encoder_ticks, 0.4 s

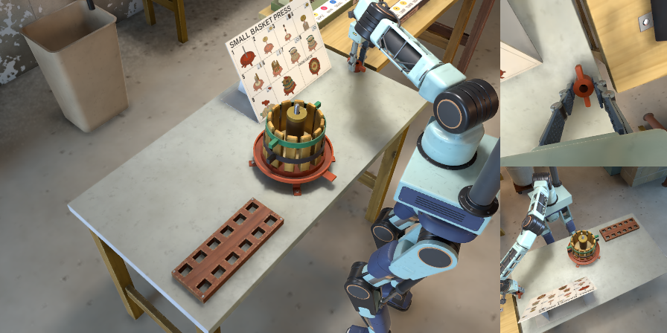R joints 29 85 -59 51 66 70 -55, 446 -518 30, 0 0 -100, -34 -94 0, 39. Torso joints 408. Base. Camera 38 987 1176, 33 -56 -76, -87 -50 -1
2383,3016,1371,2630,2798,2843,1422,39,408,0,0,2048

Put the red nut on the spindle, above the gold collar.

2315,2956,1348,2746,2803,2852,1414,1,409,0,0,2048
